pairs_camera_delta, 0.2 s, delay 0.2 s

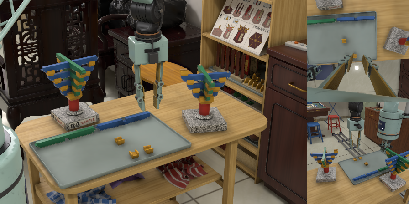R -14 1 1712, 1 90 44, 95 -15 29, 40. Base. Camera 923, -1 -90 -43

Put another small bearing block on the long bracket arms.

position x=-41 y=+87 z=-19 rotation rx=-0.6 ry=-3.8 rz=-1.2 | base forward=+0 left=+0 turn_left=+0.0
